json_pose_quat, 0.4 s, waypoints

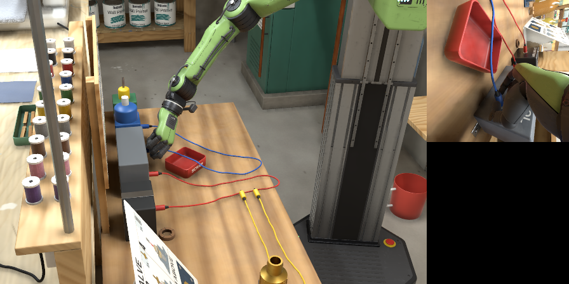R 232 -708 44, 11 -68 -72, 94 30 -15, 8, tips 18 31 106, 18 64 107, 6 44 72, -10 41 64. Base. Camera 1583 -437 949, -84 -5 -53, -7 100 2
{"arm": {"position": [0.232, -0.708, 0.044], "rotation": [0.255, 0.525, 0.766, -0.271], "gripper": 0.008, "thumb": [0.018, 0.031, 0.106], "index": [0.018, 0.064, 0.107], "middle": [0.006, 0.044, 0.072], "ring": [-0.010, 0.041, 0.064]}, "base": [0.000, 0.000, 0.000]}

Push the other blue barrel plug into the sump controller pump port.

{"arm": {"position": [0.230, -0.702, 0.044], "rotation": [0.240, 0.510, 0.768, -0.304], "index": [0.018, 0.063, 0.107], "middle": [0.006, 0.044, 0.073], "ring": [-0.010, 0.040, 0.066]}, "base": [0.000, 0.000, -0.001]}
